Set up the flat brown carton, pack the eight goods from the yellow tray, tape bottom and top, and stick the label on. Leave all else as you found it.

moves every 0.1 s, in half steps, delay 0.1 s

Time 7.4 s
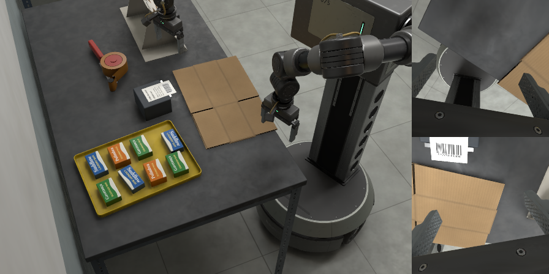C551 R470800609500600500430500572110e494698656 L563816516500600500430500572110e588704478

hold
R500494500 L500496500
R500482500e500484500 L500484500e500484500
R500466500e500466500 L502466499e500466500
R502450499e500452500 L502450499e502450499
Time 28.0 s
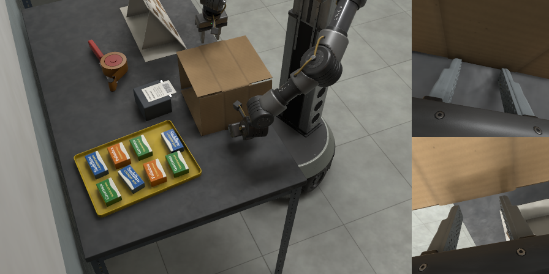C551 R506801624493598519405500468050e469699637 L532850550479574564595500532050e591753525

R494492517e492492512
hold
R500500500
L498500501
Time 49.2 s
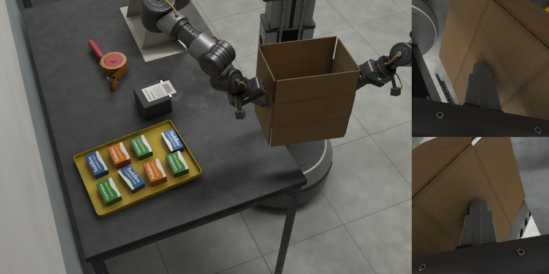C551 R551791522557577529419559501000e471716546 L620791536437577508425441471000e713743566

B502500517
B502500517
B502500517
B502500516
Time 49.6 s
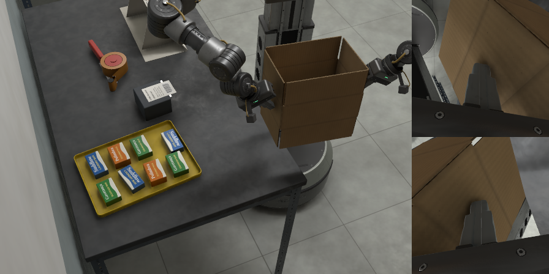C551 R558791519555577532419559497000e477716539 L626791536436577505426441467000e717743571

B501500513
B501500511
B501500509
B501500506
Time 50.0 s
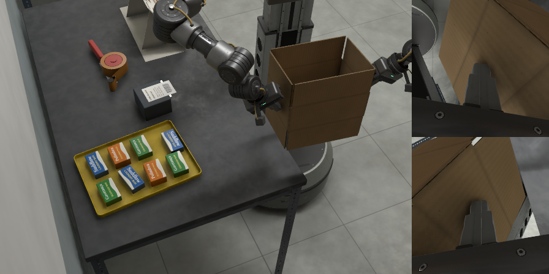C551 R562791518554577534420559494000e480716535 L629791537436577503427441465000e719743575

hold
hold
hold
R485498499503498497500 L465498492499500503500
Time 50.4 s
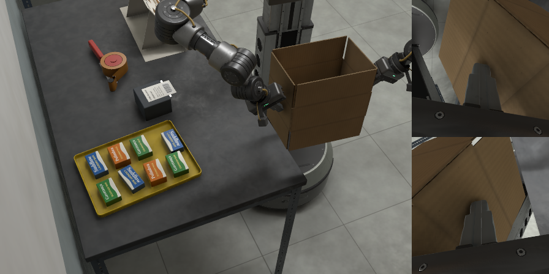C551 R563791517554577534420559493000e481716534 L630791537436577503428441464000e720743575

R461500494 L434496485
R424500482 L397496473497500503500
R396502474 L371496466
R377502470 L353496463
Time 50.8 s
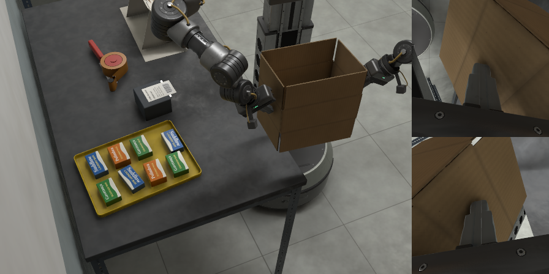C551 R549791514554577535420559493000e476715538 L615791533436577502427441465000e708744567

R372502468e477480519 L348494462
R372500468e490474508 L348494462
R374500467 L350494462
R374502467e521474481 L350494462
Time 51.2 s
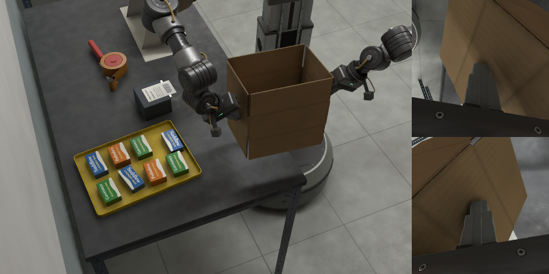C551 R522791507554576535420560493000e473710540 L589790526436577502427441465000e684743556

R379510470e539482468 L353502465
R402532474 L377526470e378512489
R435562482 L410558479
R474594493 L448592488
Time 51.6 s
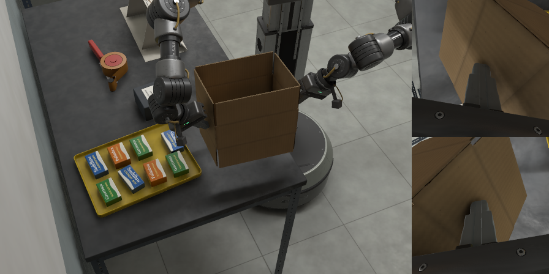C551 R500797502554576535420560494000e482711533 L567796521437577503427441465000e662744553

R500606500 L474604495
R513594506 L487590499
R513572506 L485564501
R510546505 L483538500
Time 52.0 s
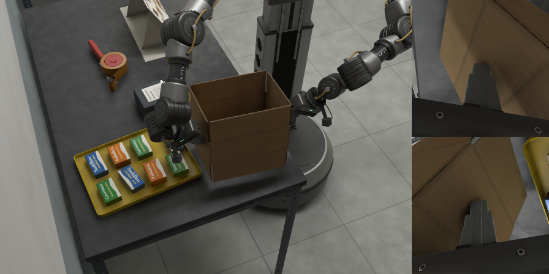C551 R499814501554577535420559493000e489725531 L566813520436577502427441465000e657752557

R513530506 L485526501
R515518505
L487504499
R512508504
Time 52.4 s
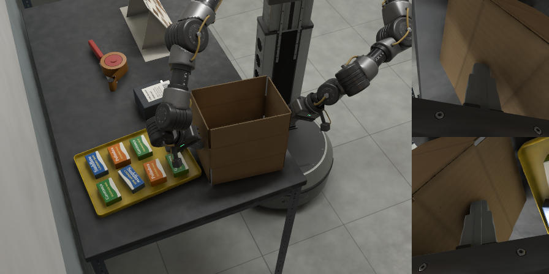C551 R499817502554577535420559494000e491728531 L566817521436577502427441465000e656753558

hold
hold
R498504501 L492496501
R486496497 L501494504
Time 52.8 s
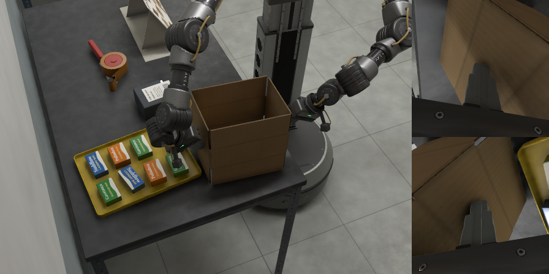C551 R498817501554576535420559494000e491729531 L565817520436577502428441465000e656753558

R471472492493494494500 L516492507
R461438489484486493500 L533486509496502501500
R469394486472472487500 L553476514487514499500
R489364487459458484500 L567468517473528496500e580484497
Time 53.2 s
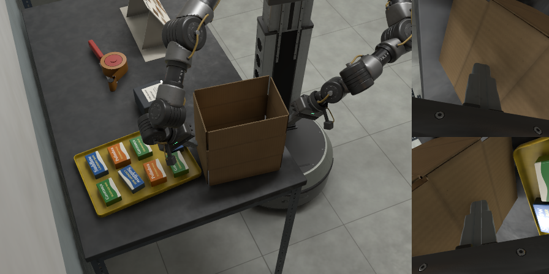C551 R492807499554577533424562481000e487720531 L571815522436576501427439469000e664755559

R515350488450448483500e443366531 L576464518460538492500e588472494
R531348490446440482500e445380541 L577460517453544490500e588464494
R548352492442434482500 L575458516453548488500
R562360493439428481500 L572460513452550486500
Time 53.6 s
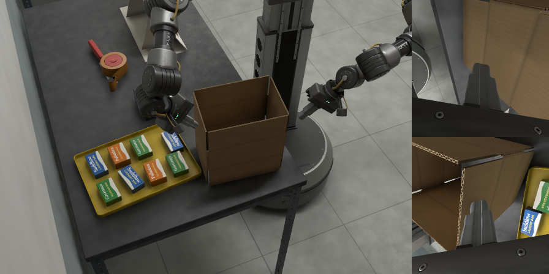C551 R497779497552581525447554435000e475696539 L585807525440580495420440508000e680748558

R575372495438426483500 L567460513454550486500
R581386494439426487500e475442540 L564460511456550485500
R588400494438424490500 L564460511457550482500
R592412494439422492500 L564462510459552482500
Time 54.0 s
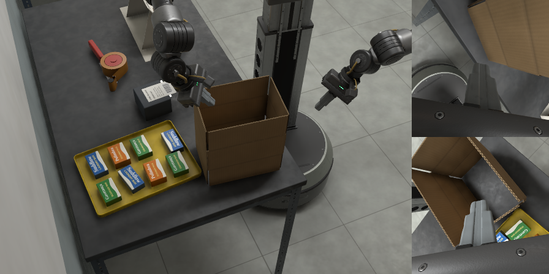C551 R512756495550585515494521402000e469683548 L598799527446583489425458551000e692739557

R595428497440422493500e504470509 L561462508460552481500
R599438496440422495500 L561462508460552481500
R600452498441422497500 L559462509460552481500
R602460497442420499500 L559462509462552478500
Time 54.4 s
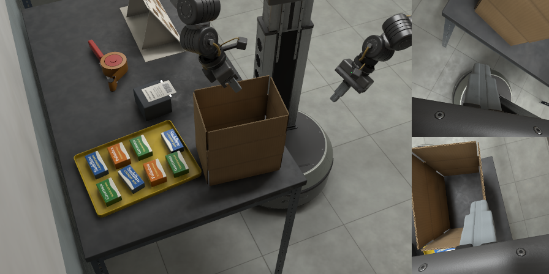C551 R531744494546588505545482412000e471677548 L610792529452586484445485582000e702730558

R604474498443420503500 L559462507463554476500
R604484498444420505500 L557464508463554476500e533444509
R603500499443420509500 L556464506465554475500e534444510
R600512498444420511500 L554466507467554476500e533448513
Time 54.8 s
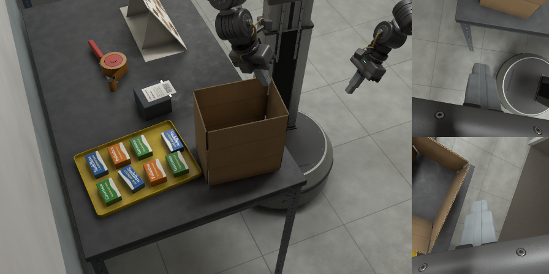C551 R551740494543590495582459460000e479672544 L621785530458588478479514597000e709719560

R598526499447420512500 L550466508468554474500
R596540499448420516500 L550466508468554474500
R592560499449418518500e576494458 L548468507469554471500
R587578498448418520500 L545472506471554470500
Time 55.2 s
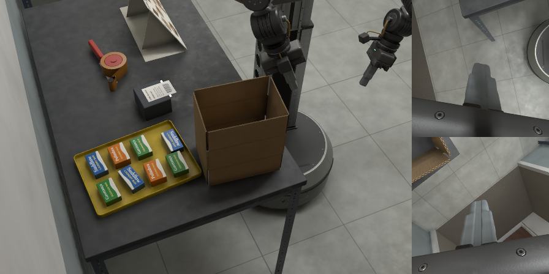C551 R568746494539591486592463515000e488670539 L630779532464589473513533593000e713713562

R577600498450420521500 L536476503474552471500
R562612500456426524500 L529482502477546474500
R538606498465442520500e550562457 L518488502482536481500
R518586497475460514500e526562468 L511492500488526485500
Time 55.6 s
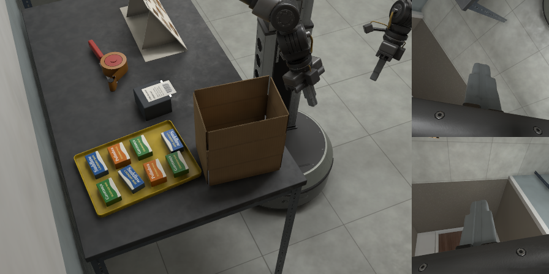C551 R583767493534591476570493571000e506676528 L637774532471590468551543574000e716705564

R504552499488480507500e509540484 L504496500495514491500
R498522501 L498498501
hold
L501500502500500500500
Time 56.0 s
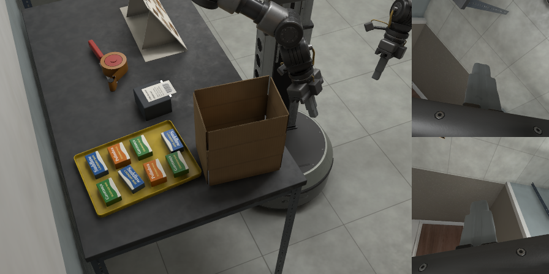C551 R583773493533591474563499577000e508681525 L637774532472590467557543570000e716704564

hold
hold
B500500497
B502500488
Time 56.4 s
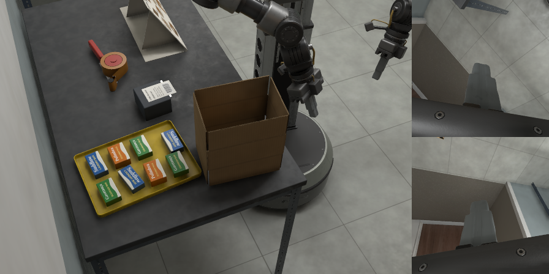C551 R583773493533591474564499577000e507681526 L637774532472590467558543570000e716704564

B504500474
L496500500 B506500460
R495502498 B507500447
R493502498 B509499437
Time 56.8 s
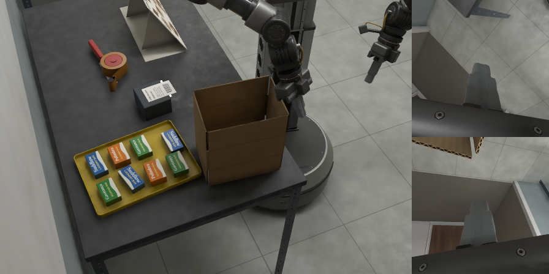C551 R568773493530591471571499570000e496681533 L626774526469590470564543563000e707704549

R494500500 L496500500 B510499429
B511499424
L498498501 B511499422
B511499423
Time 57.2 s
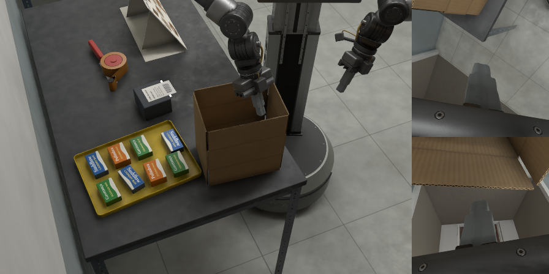C551 R541773497524591466583499556000e480681547 L604774518464590477575543550000e691704530

B510499426
B510499430
B509499438
B507499450
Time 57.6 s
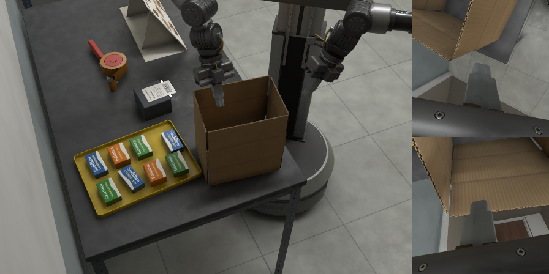C551 R511773507517591461593499537000e462681569 L577774515460590485584543534000e665704507

B505500462
R504498500 L504500500 B503500476
R506498500 L506500500 B501500490
hold
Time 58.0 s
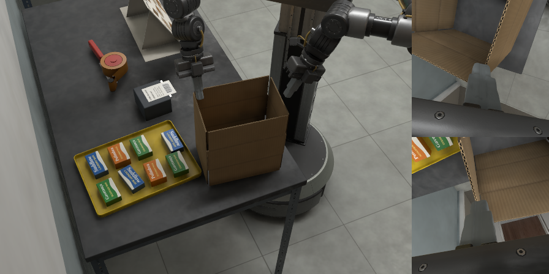C551 R499773514513591460596498528000e455681583 L565774515459590489587543525000e648704497

hold
R502500499
L500500500
hold
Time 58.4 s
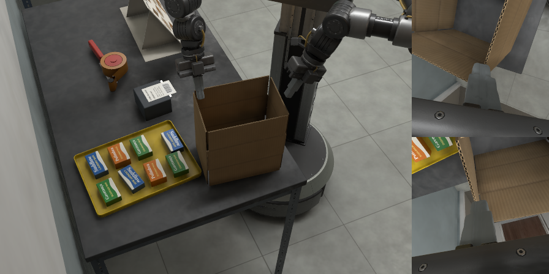C551 R499773513513591460596499528000e455681583 L566774515459590489587543525000e649704497

hold
hold
R493516503500502500500 L500516500500502500500
R485532506499504503500 L498532501500504500500
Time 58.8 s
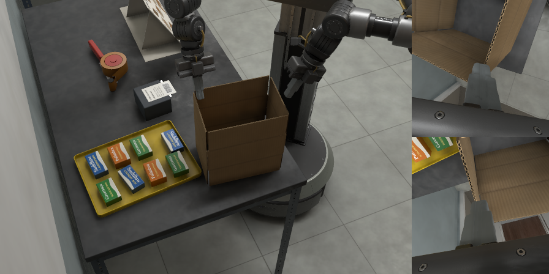C551 R499774513513591460596499528000e455681583 L566774515459590489587543525000e649705497

R478544511e484538504 L496544500499504498500
R483542511499504503500e482546505 L493542498499504498500
R488534509500504500500e483540506 L496534500
R498522505 L496522500
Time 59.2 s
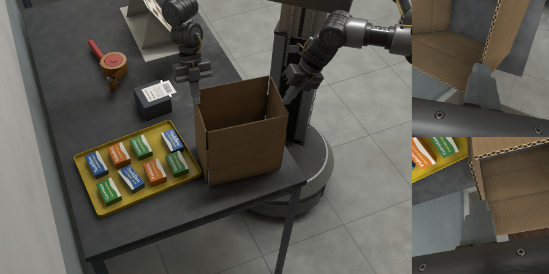C551 R496782515511591459597500525000e452689584 L565783515459591490588542523000e648711497

R508512503503500501500 L493512498
R517512506505500502500 L485510495
R528514506510500503500 L470512490
R535518508513500501500 L458516486
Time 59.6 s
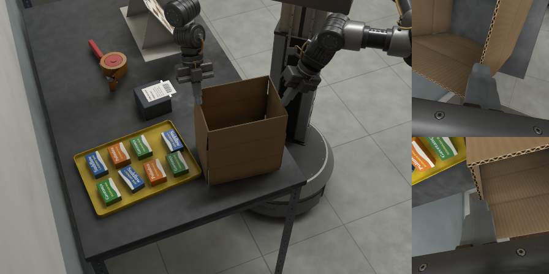C551 R499782516509591461597501525000e453689581 L562783515458590490587543523000e646712497

R542524509516500502500 L451524485499500498500
R545530511517500504500 L449530485
R547536512517500506500 L452540486
R542542509517500506500 L454548488
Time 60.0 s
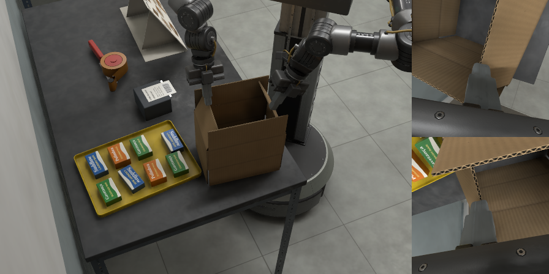C551 R508786518507595470597500525000e461689573 L553787513458590489588543522000e637716498

R535548508519500504500 L461552487
R531552507519500504500 L466556490
R522554507517500504500 L474556493
R519556505515500505520 L481556495
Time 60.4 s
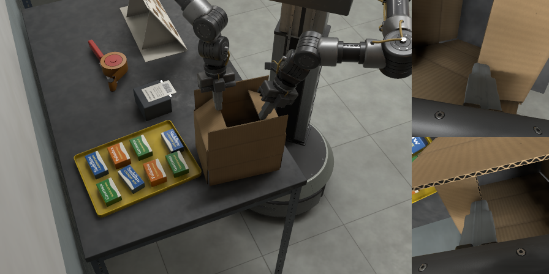C551 R515794520506598481597499525000e469693565 L546796511459590489588543522000e632723499

R519554505515500505500 L488552496
R524550506513500506535e545524467 L495548498
R530540506510500505500 L498538501e498522505
R527532504508500503529 L503530501e499510503
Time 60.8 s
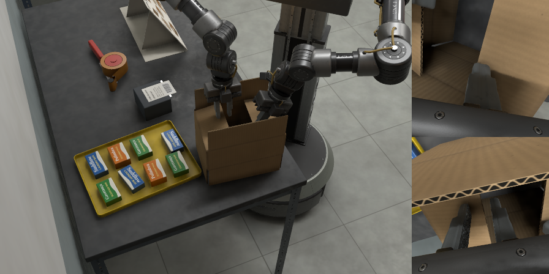C551 R519803521502599489597500525036e477698559 L544805510459591489588542522000e630729501

R526518505 L502516499e501504502
R521510505502500499522
R521502505
R521502505500500500522 L500502500
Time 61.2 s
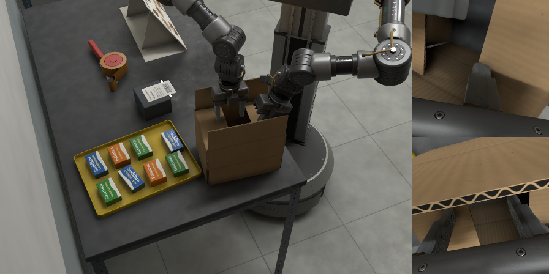C551 R523805522502600491597501525072e481700556 L544807510459591489588542522000e630729501

R526502505
R523502504500500500522
R524502506
R519502505
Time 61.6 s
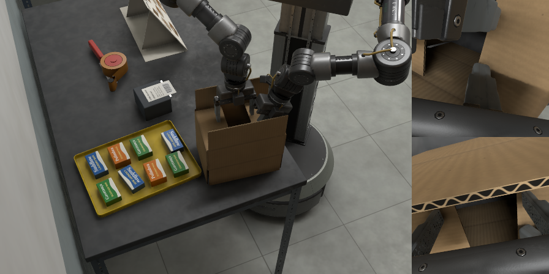C551 R528805522501600491597501525107e484700555 L544807510459591489588542522000e630729501

hold
R507502502 L501492497
L504444494
L511390489
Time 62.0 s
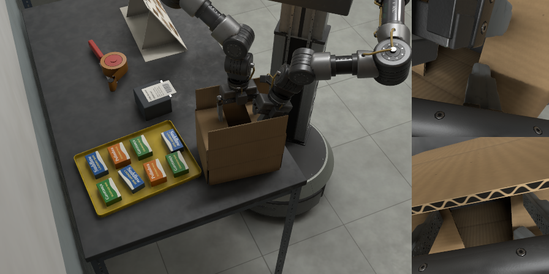C551 R529805523501600491597501525107e485701554 L545804510459591490588542522000e631727500

L516356485
L524358478
L545400457e553424488
L564450439
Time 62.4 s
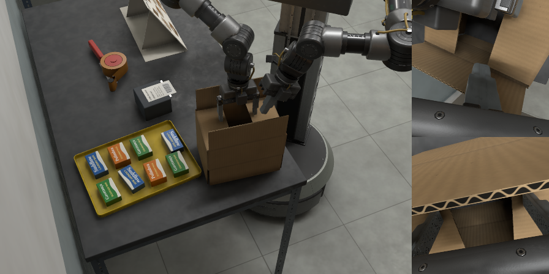C551 R529805523502600491597501525107e485701554 L549779506459590489588543522000e636710498

L555498449
L529522474
L505530496
L498522501
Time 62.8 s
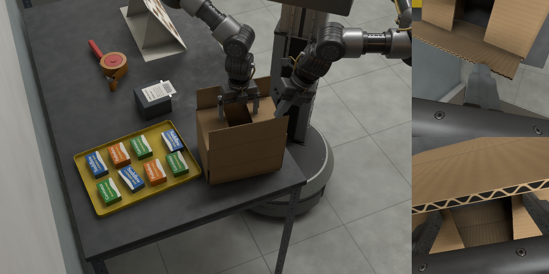C551 R530805523501600492597501525107e485701554 L557781499459591490588542522000e645711497

hold
hold
hold
L498510505
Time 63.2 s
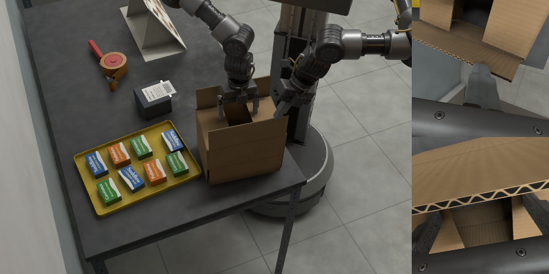C551 R530805523502600491597501525107e485701554 L557781499459590489588543522000e645711497

L495510515
L490512530
L489514539
L486520546
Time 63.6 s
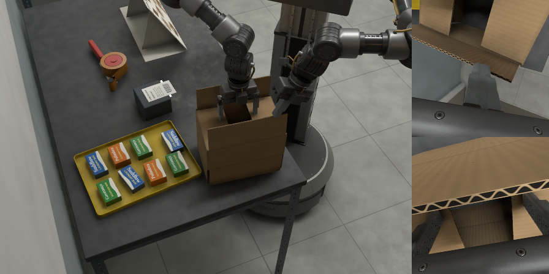C551 R530805523502600491597501525107e485701554 L556782503459590489588543522000e644712497

L485524549
L485532551
L486538546
L487546544
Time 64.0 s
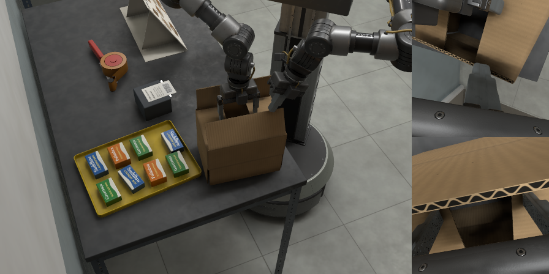C551 R530805523502600491597501525107e485701554 L553786513459590489588543522000e638715498

L488548535
L489554528
L493554520
L494556513
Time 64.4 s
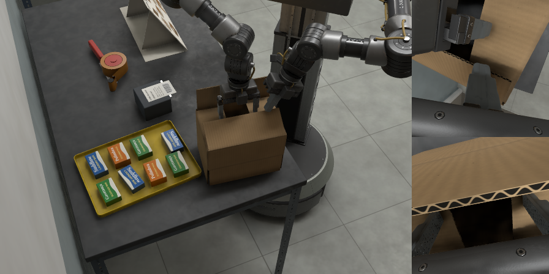C551 R530805523502600491597501525106e485701554 L552795519459591490588542522000e634722499

R496494501500500500474 L497550508
R488446507497500497500 L499544503e498526505
R478394511490500497460 L500534500
R468360517485502495463 L500520500
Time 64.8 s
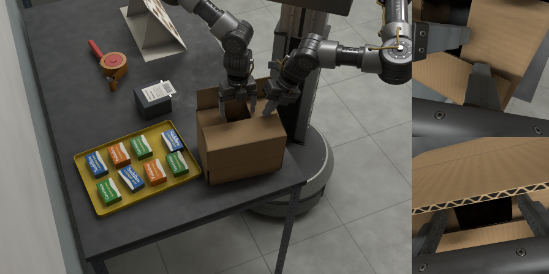C551 R528799524503599490597500525086e484698555 L551802520459591490588542522000e633727500

R459370527483500496460
R431412544474500493460
R410462556464500490460e371486614 L500504500
R421498550470500490500e388518599
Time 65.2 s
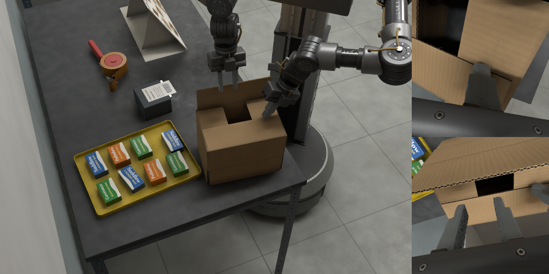C551 R516778531507596471597501525021e462682574 L551803520459590489588543522000e633728500

R450512530483500494479
R483520511493500498500
R498524501
R503522497
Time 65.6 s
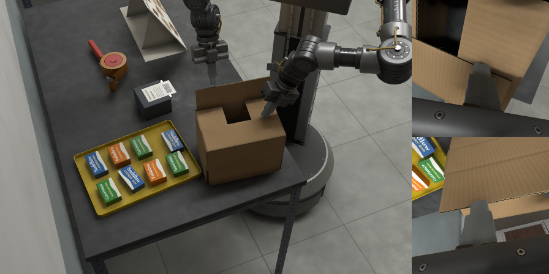C551 R510781536509593463597500525000e454687582 L551803520459591489588542522000e633728500

R501516497
R500510494502500499500
R503508486
R506510472505500502500
